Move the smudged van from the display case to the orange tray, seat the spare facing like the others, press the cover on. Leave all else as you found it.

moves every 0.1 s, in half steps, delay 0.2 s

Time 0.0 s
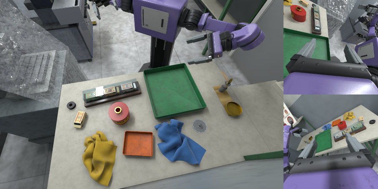C560 R457594427530530409408533480094e404618541 L553610372413546518501466594094e643623424

hold
B503500504
B512500516
B525501533
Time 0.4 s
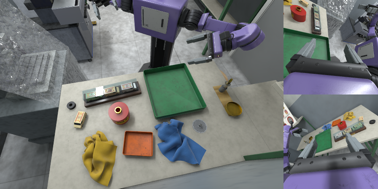C560 R457594427530530409408533480094e404618541 L553610372413546518501466594094e643623424

L501504493 B537502549
R501504488 B547503561
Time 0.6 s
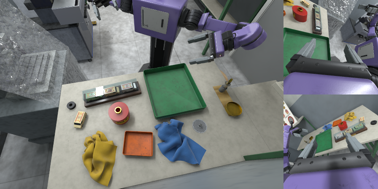C560 R458594423532529410408532477094e403618537 L555610371413546515499467594094e643623424

B554503568
R503500497 L502500499 B557504573
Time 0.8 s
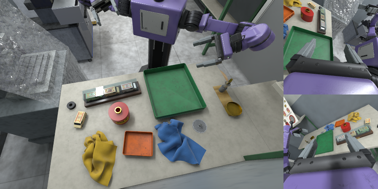C560 R461594409539530413410533471094e398618522 L562610365412546509492466594094e646623425

L503500501 B557504575
B555504572
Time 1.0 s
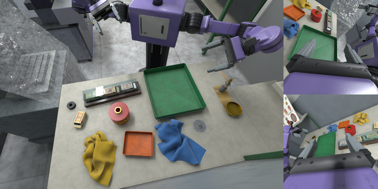C560 R467594392548530417414533462094e393618499 L572610357411546500483466592094e649623426

B549503562
B540502551
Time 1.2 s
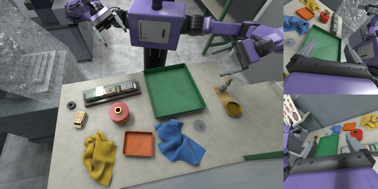C560 R475594374557530423418533453094e389618472 L583610352412546490472466590094e652623428

L498498502 B529501537
B516501521
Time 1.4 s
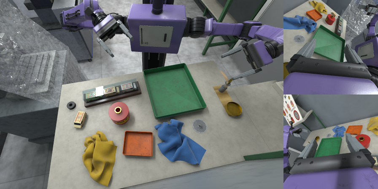C560 R481595363562530427422533447094e389617449 L591610348413546484466466588094e655624430

R496498508
L496496504
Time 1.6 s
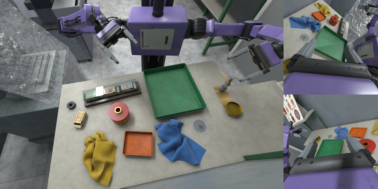C560 R488595352566530431425533442094e390617435 L598610345414546479461466585094e656623431

hold
hold
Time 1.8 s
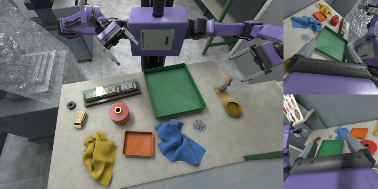C560 R488595352567530432426533442094e390618432 L598611345414546478460466585094e656623431

hold
hold
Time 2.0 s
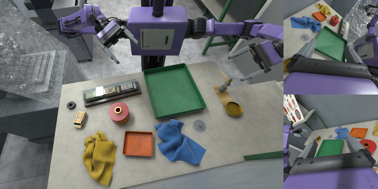C560 R487594353567530431426532442094e390618432 L598610346414546478460466585094e656623431

hold
hold
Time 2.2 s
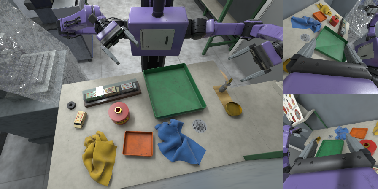C560 R488595353567530432426533442094e390618432 L598610345414546478460466585094e656623431

hold
hold
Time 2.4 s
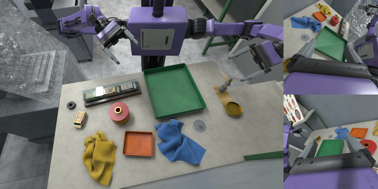C560 R488594353567530432426533442094e390618432 L598610346414546478460466585094e656623431

R496504500500498502478 L488504500500500498494
R492508500500494504500 L472508503
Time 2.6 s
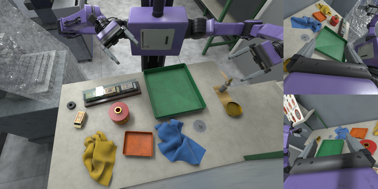C560 R488594353567530432426533442094e390618432 L598610345414546478460466585094e656623431

R482520496498486508500 L442516504498502494500
R472530495498480512500 L414522504496504492500
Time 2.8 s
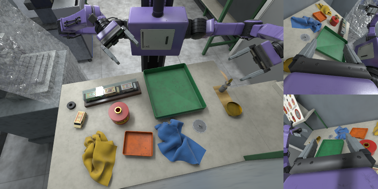C560 R488595353567530432426532441094e390618432 L598610345414546478460466585088e656623431

R462540493498474518500 L390528505496506488500
R456546493499470522500 L378532507496506488500
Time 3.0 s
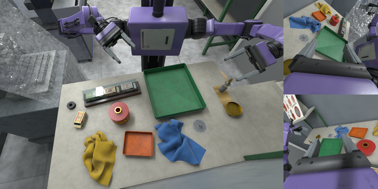C560 R486596353569532435428530438072e390619433 L592612346415548478460468586088e656623431

R454550493499468522500 L372534507496506486500
R454552493499466522500 L372536507496506486500
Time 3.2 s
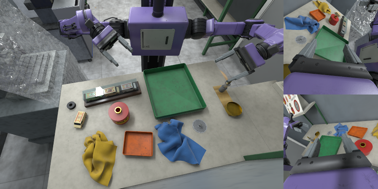C560 R483600352572535440431526432072e389620435 L583614346416550479460470587088e656621430

R452552493499466522500 L372536507496506486500
R452552493499466524500 L372536507496506488500
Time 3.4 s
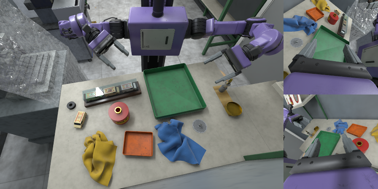C560 R479604351575539447436521426072e389622436 L572617347418554480461473588088e655618427

R452550493497466524500 L370534507496506488500
R452552495497464524500 L370534507496506488500
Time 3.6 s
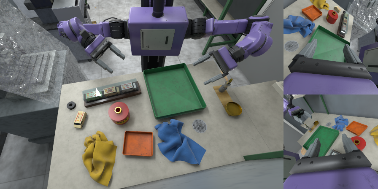C560 R475609351577544454443517420072e389623437 L561620347420557481461475589088e654613424

R450552495497464524500 L370534505494506488500
R450552493499466524500 L372536505494506488500
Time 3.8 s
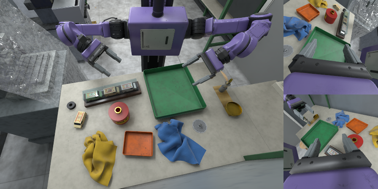C560 R471613350578549462450512414072e389623436 L550623348422560482462478590088e651607419

R450552491499466524500 L372536507494506488500
R450550493499466524500 L372534507496506488500
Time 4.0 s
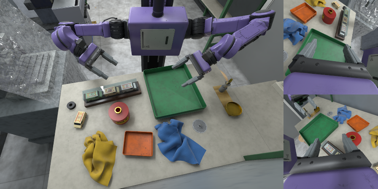C560 R466618350578554470459508409072e389623435 L539626348424563482463481591088e646601413

R448552493499466524500 L370534507496506488500
R448552493499466522500 L370534505496506488500
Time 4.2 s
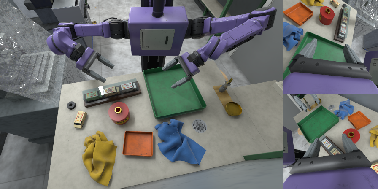C560 R462622349577560477468505406072e389622433 L528629349426565483464484592088e640595407

R448552493499468522500 L370534507494506488500
R448552493497466524500 L372534505494504488500e371448451
